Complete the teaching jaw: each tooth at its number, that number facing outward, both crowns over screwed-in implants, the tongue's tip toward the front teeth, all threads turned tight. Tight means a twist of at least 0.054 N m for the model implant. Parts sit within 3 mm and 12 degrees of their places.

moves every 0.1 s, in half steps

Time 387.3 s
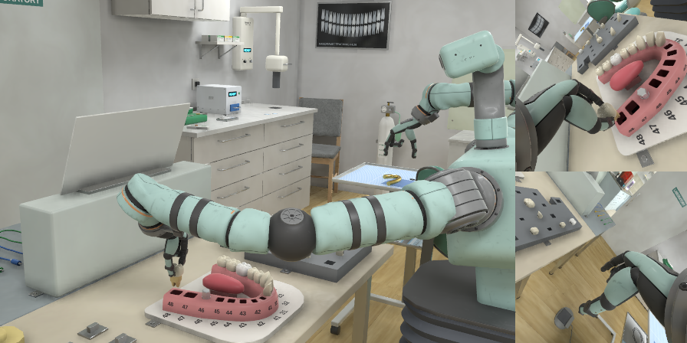C514 R603580651501600500409501541048t513498604i513580605m505537562e697533629 L455616512500600500464500407012t513477604i513443605m505462553e512580468

hold
L503504499
L504516501
L504526501
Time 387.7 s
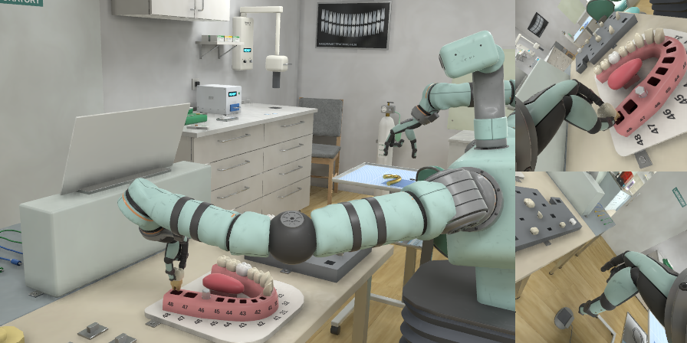C514 R603580651501600500409501541048t513498604i513580605m505537562e697533629 L455620512500600500464500407012t513477604i513443605m505462553e512582468

L502528501
L502526501499502502500
L503522499
L503514499
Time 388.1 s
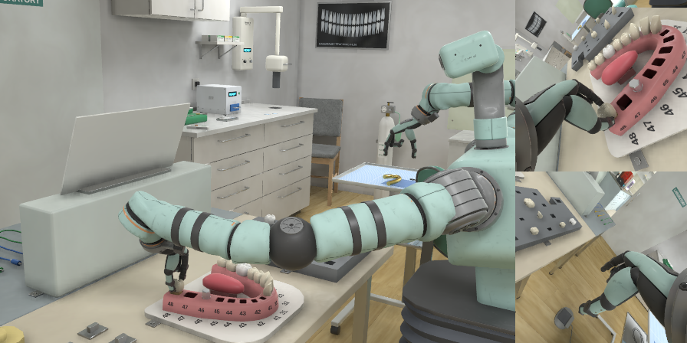C514 R603580651501600500409501541048t513498604i513580605m505537562e697533629 L455626512499600499464499407012t513477604i513443605m505462553e512585469

L503508499
L503504499t501492498i501508498
L503498499t500499500i500501500
Lt500501500i500499500
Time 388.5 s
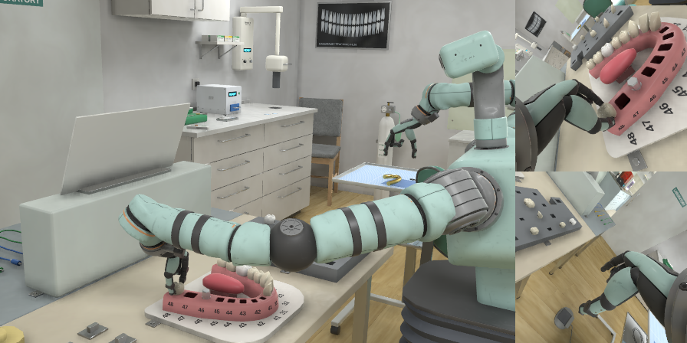C514 R603580651501600500409501541048t513498604i513580605m505537562e697533629 L455627512499600499464499407014t513478604i513442605m505462553e513585469

Lt500501500i500498500
Lt500502500i500498500
Lt500503500i500498500
Li500498500
Lt500504500m500501502
